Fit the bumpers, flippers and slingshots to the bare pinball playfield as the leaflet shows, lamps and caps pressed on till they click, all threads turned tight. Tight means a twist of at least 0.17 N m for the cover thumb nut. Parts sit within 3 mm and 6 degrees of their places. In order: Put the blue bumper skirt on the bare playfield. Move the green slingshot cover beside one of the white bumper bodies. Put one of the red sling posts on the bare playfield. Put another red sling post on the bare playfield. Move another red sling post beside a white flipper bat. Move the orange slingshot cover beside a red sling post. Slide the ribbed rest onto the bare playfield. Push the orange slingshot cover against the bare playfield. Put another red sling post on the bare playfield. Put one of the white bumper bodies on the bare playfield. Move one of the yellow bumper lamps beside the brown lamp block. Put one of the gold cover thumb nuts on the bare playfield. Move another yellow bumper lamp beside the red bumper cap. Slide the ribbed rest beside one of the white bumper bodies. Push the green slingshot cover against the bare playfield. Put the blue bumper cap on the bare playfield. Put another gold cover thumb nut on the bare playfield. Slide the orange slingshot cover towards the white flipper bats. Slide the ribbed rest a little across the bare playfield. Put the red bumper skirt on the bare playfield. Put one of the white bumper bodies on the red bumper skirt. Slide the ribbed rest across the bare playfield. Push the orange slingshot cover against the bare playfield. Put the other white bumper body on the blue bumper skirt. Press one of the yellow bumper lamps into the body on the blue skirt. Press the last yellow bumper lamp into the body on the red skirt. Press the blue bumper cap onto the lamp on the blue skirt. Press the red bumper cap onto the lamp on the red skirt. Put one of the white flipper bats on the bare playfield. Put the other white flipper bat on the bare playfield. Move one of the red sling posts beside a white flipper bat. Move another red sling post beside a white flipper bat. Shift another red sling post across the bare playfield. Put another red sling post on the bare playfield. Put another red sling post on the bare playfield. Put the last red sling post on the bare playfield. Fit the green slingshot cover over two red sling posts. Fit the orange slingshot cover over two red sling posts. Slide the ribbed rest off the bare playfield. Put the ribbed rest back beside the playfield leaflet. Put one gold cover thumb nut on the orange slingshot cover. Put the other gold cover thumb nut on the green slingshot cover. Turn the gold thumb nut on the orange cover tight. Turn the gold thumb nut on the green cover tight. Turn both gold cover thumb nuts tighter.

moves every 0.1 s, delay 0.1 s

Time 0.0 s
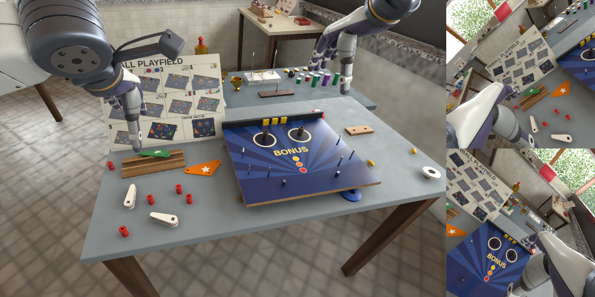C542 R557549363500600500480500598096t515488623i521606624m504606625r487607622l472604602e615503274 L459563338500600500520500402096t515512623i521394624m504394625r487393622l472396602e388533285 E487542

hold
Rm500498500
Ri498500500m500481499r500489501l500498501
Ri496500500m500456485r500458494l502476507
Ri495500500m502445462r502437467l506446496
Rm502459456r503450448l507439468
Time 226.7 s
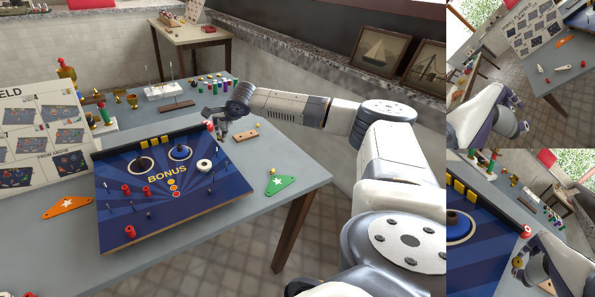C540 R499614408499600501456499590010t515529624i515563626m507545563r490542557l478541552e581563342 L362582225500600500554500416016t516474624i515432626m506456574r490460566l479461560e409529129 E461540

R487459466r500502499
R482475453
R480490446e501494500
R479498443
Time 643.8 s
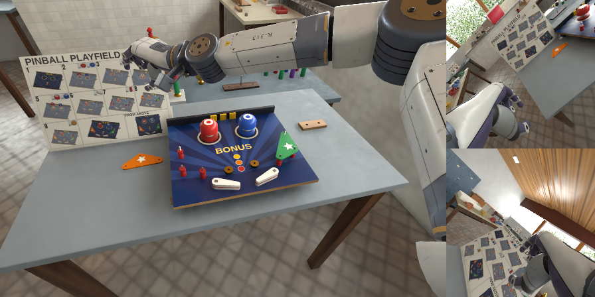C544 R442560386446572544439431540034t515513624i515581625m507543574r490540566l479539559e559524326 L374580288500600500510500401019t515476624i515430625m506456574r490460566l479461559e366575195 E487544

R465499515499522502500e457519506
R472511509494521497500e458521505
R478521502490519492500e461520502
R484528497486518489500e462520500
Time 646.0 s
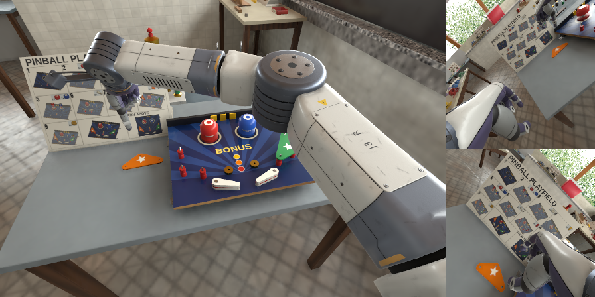C544 R434592375500600500458500591044t515506624i515588625m507543574r490540566l479539559e524545326 L374581288500600500510500401019t515476624i515430625m506456574r490460566l479461559e366576195 E487544

R500553500e501536503
R501551501
R500541500
R500527500
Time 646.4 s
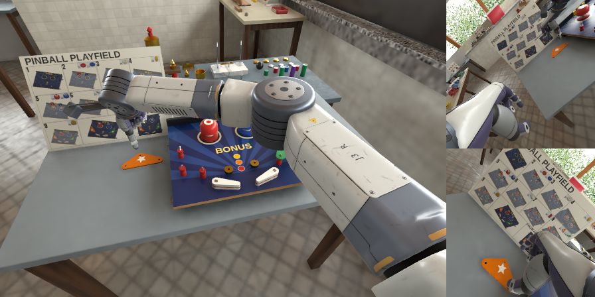C544 R435610375500600500458500591045t515505624i515588625m507543574r490540566l479539559e525557326 L374580288500600500510500401019t515476624i515430625m506456574r490460566l479461559e366575195 E487544

R500514499
hold
hold
hold
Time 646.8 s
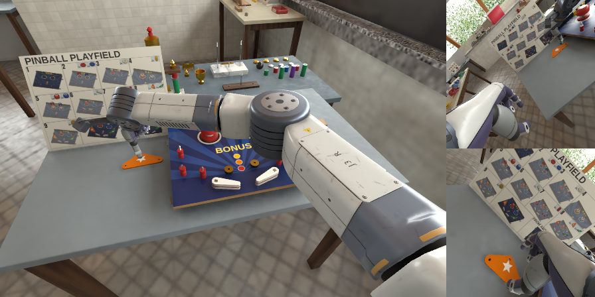C544 R435616375500600500458500591045t515505624i515588625m507543574r490540566l479539559e524559326 L374580288500600500510500401019t515476624i515430625m506456574r490460566l479461559e366575195 E487544

R499506500500501500500e498509498
R499514500500502500500e497516497
R499525500500503500500
R499530501
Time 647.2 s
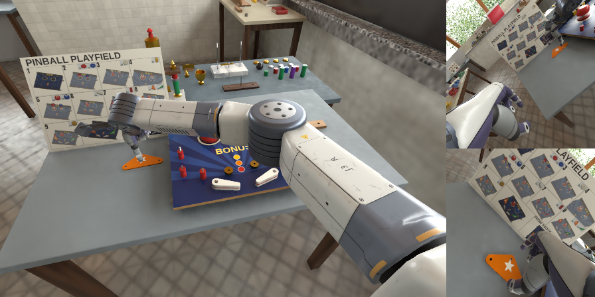C544 R434621375500600500460500592045t515505624i515588625m507543574r490540566l479539559e523565325 L374581288500600500510500401019t515476624i515430625m506456574r490460566l479461559e366576195 E487544

R499527500500501500500
R499518499
R500508500
R500503500
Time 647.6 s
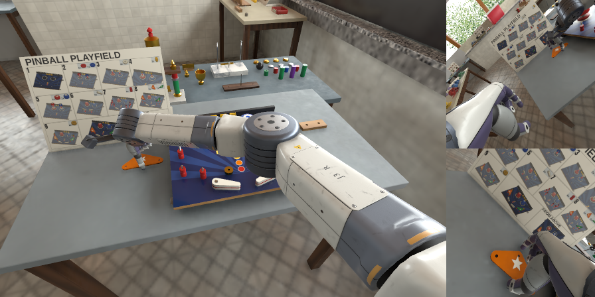C544 R434629375500600500461500592045t515505624i515588625m507543574r490540566l479539559e522569324 L374581288500600500510500401019t515476624i515430625m506456574r490460566l479461559e366576195 E487544

hold
hold
Rt500507500i500494500
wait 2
Rt500505500i500494500
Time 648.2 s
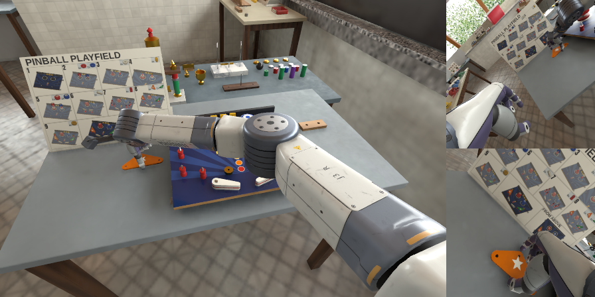C544 R434629375500600500461500592038t515510624i515583625m507543574r490540566l479539559e522569324 L374581288500600500510500401019t515476624i515430625m506456574r490460566l479461559e366576195 E487544

Rt500505500
Ri500495500
Ri500495500
Rt500502500i500497500
Rt501507500i501493500m500500498r500500498l500500499
Rm500500497r500500497l500500498
Rt500508500i501492500
Rt500508499m500500497r500501498l500501498
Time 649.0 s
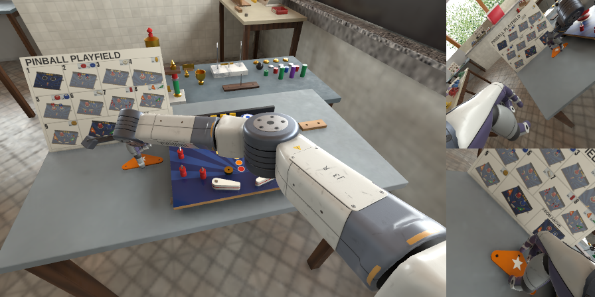C544 R434629375500600500461500592034t515512624i515580625m507543572r490540564l478539558e522569324 L374580288500600500510500401019t515476624i515430625m506456574r490460566l479461559e366576195 E487544

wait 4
R500502500
hold
R500501500t501507500i501491499r500500499l501500499
Rt501508500i501490499
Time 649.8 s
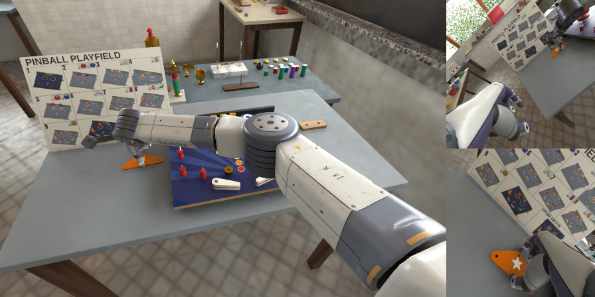C544 R434628375500600500461499592028t515516624i515576626m507543570r490541562l478540556e522569324 L374580288500600500510500401019t515476624i515430625m506456574r490460566l479461559e366576195 E487544

Rt501509499i501490498m500501499
R500502500t501509499i501491499m500501498r500500499l500500499
Rt501511498i501490498r500500498
Rt501512498i501488498m500500498r500501498l500500499
Rt501513498i501487498m500500498r500501498l500501499
hold
R500501500t501515498i502485497m500500498r500500498l500501498
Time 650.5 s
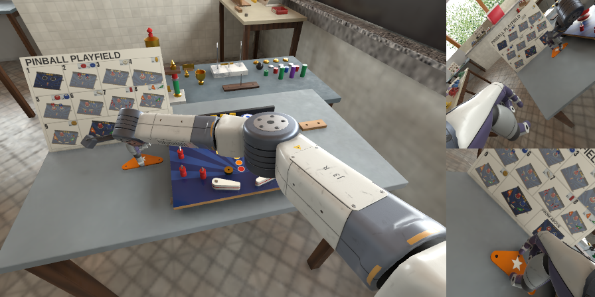C544 R434628375500600500461499592026t515517624i515574625m507544566r490542558l478541553e522569324 L374580288500600500510500401019t515476624i515430625m506456574r490460566l479461559e366576195 E487544

Rt501517497i502484496
hold
Rt501519496i502482495m500501498r499501499l500500499
hold
R501500500
Rt502520496i502481496m500500499r500501499l500500499
hold
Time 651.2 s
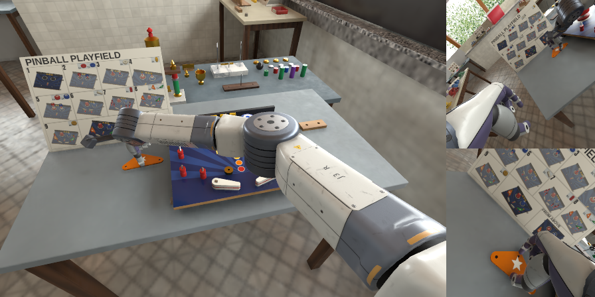C544 R434628375500600500461500592027t514517624i516574625m507545563r489543557l478541552e522569324 L374581288500600500510500401019t515476624i515430625m506456574r490460566l479461559e366576195 E487544

hold
hold
R500499500
hold
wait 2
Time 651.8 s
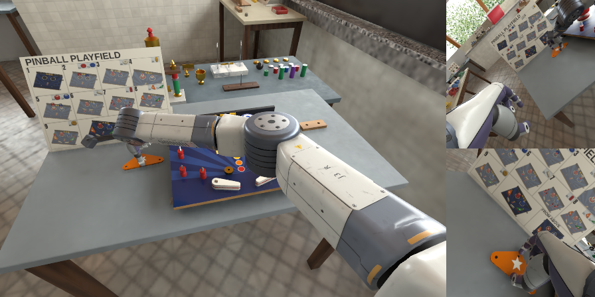C544 R434628375500600500461500592027t514517624i516574625m507545563r490543556l478541551e522568324 L374581288500600500510500401019t515476624i515430625m506456574r490460566l479461559e366576195 E487544

R499497500
R499493500
R500487500
R501480500
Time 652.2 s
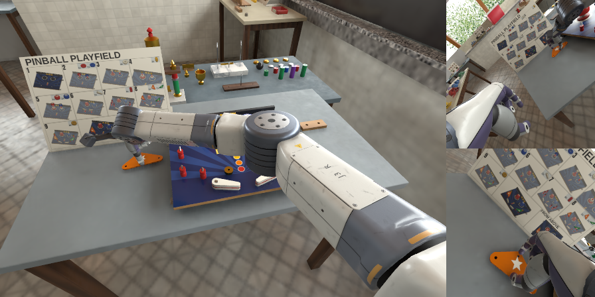C544 R434625375500600500461500592027t514517624i516574625m507545563r490543556l478541551e523567325 L374581288500600500510500401019t515476624i515430625m506456574r490460566l479461559e366576195 E487544

R503466499
R507455496e511474508
R515450492500498500500
R523455489500494500500
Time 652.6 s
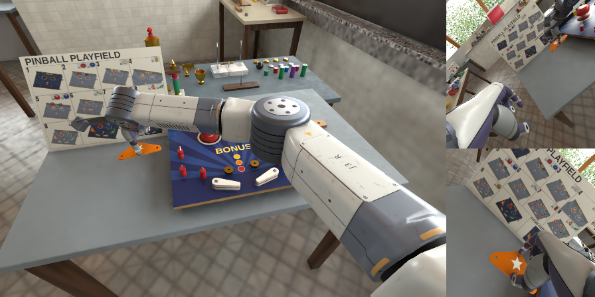C544 R437609373500600501461499592027t514517624i516574625m507545563r490543556l478541551e528558327 L374580288500600500510500401019t515476624i515430625m506456574r490460566l479461559e366575195 E487544

R522468489499483500500
R519482491499471500500
R516491492499463500500
R516493492500461500500e532503505
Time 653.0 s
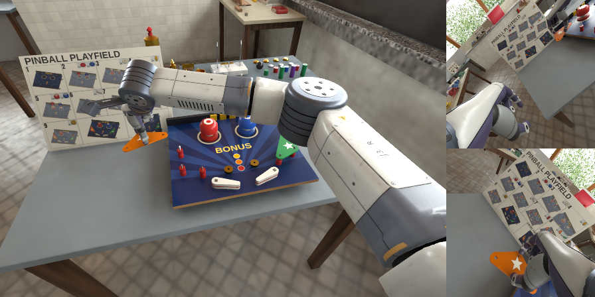C544 R445600369500600500428500570027t514517624i516574625m507545563r490543556l478541551e542556331 L374580288500600500510500401019t515476624i515430625m506456574r490460566l479461559e366575195 E487544

R518495491500462500500
R520496491500462500500
R522498489499462500500
R523498489499462500500
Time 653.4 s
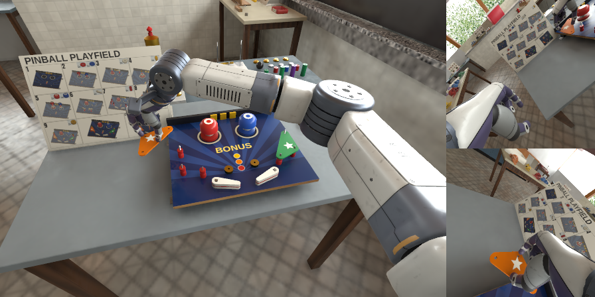C544 R453598365500600501403500525027t514517624i516574625m507545563r490543556l478541551e552558331 L374579288500600500510500401019t515476624i515430625m506456574r490460566l479461559e366575195 E487544

R525500487499462500500
R527500487500462500500
R527501486500462500500e506508499
R527501487499461500500e502503499
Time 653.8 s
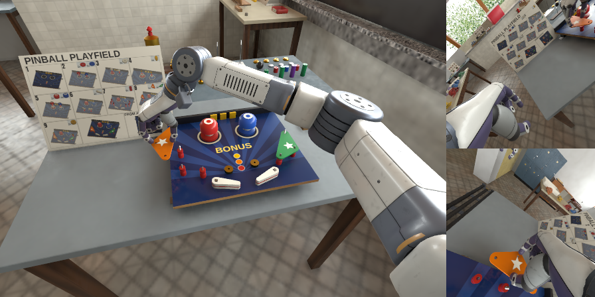C544 R463598359499600501403500475027t514517624i516574625m507545563r490543556l478541551e557564331 L374580288500600500510500401019t515476624i515430625m506456574r490460566l479461559e366576195 E487544

R527501487499461499500
R527501487499462499500
R524503488500465499500
R520506490500469499500
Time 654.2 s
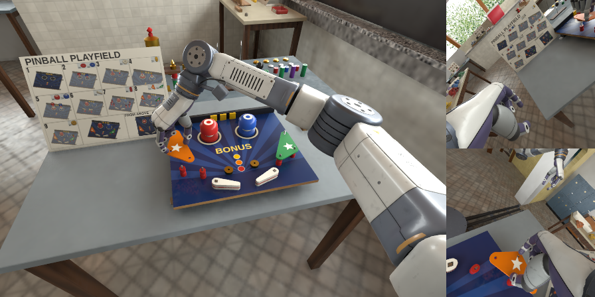C544 R472599355499600501423500436027t514517624i516574625m507545563r490543556l478541551e556564331 L374580288500600500510500401019t515476624i515430625m506456574r490460566l479461559e366575195 E487544

R513512493499480499500
R507516496499491499500
R503513498
hold
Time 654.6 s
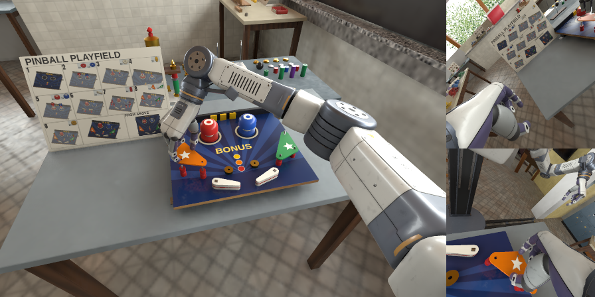C544 R476603353499600500436500423027t514517624i516574625m507545563r490543556l478541551e555567330 L374580288500600500510500401019t515476624i515430625m506456574r490460566l479461559e366575195 E487544

hold
hold
R498501500498502497500
R497501501497504495500
R497502501497504496500
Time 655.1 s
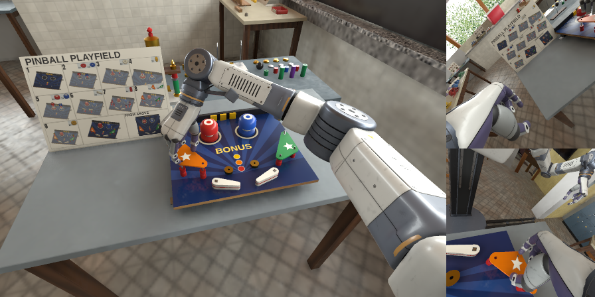C544 R475604353503600498434500424027t514517624i516574625m507545563r490543556l478541551e553567330 L374580288500600500510500401019t515476624i515430625m506456574r490460566l479461559e366575195 E487544

R499504500
R500507500
R501509500
R501509500
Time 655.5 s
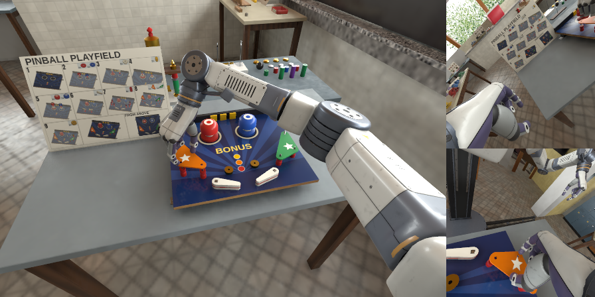C544 R475606353504600497433500426027t514517624i516574625m507545563r490543556l478541551e553568330 L374580288500600500510500401019t515476624i515430625m506456574r490460566l479461559e366575195 E487544

R500508500
R500507500e501500500
R500506500
hold
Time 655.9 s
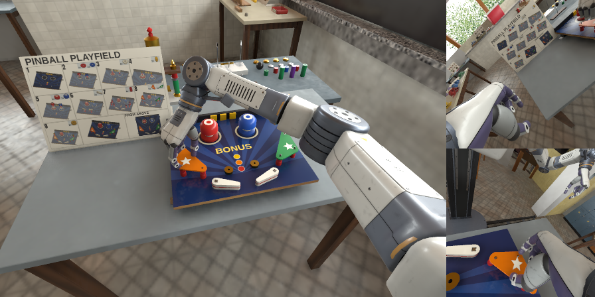C544 R475609353504600497433500426027t514517624i516574625m507545563r490543556l478541551e553569330 L374580288500600500510500401019t515476624i515430625m506456574r490460566l479461559e366575195 E487544

R500501500
hold
hold
Rt502518497i501483496m500500501
Rt502509499i501492499m500499505r500498503l501498502
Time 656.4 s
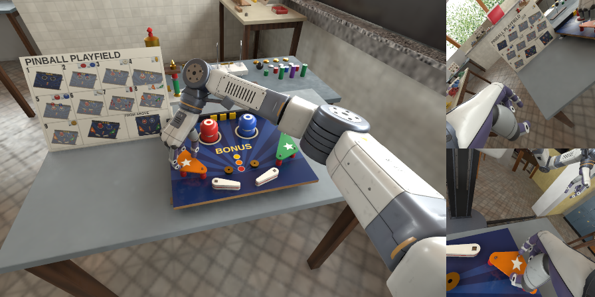C544 R475609353504600497433500426027t514517624i515574625m507545563r490543556l478541551e553569330 L374580288500600500510500401019t515476624i515430625m506456574r490460566l479461559e366575195 E487544

Rt501500500i500502500m500498508r501496505l501499504
Rt501497500i500506500m500500506r500499505l501499505
Rt501496500m499500506r500500503l500499504
Rm499500504r500500502l500500502
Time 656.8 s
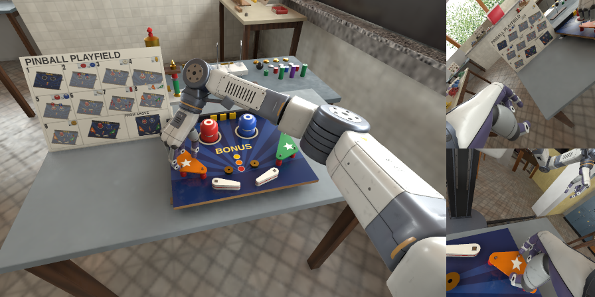C544 R475609353504600497433500426031t515515624i515579625m506544572r490541562l478539556e553569330 L374580288500600500510500401019t515476624i515430625m506456574r490460566l479461559e366576195 E487544

Rr500500502l500500502
Rr500500502
Rr500500502l500500502
Rr500500502
R500499500l501500501
Rr500500501
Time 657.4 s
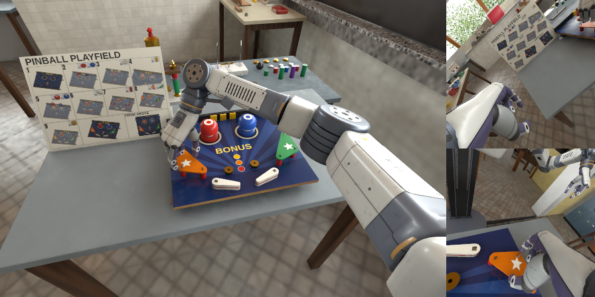C544 R475609353504600497433500426032t515514624i515580625m506543574r490541565l478540559e553569330 L374580288500600500510500401019t515476624i515430625m506456574r490460566l479461559e366576195 E487544

R500497500
R500495500
R500493500
R500491500
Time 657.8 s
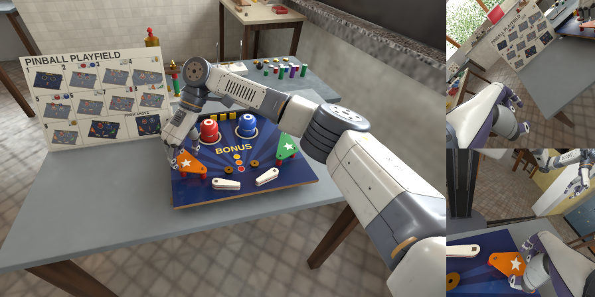C544 R475608353504600497433500426032t515514624i515580625m506543574r490541566l479540559e553568330 L374580288500600500510500401019t515476624i515430625m506456574r490460566l479461559e366576195 E487544

R500487500
R500481500
R499479500
R499483500
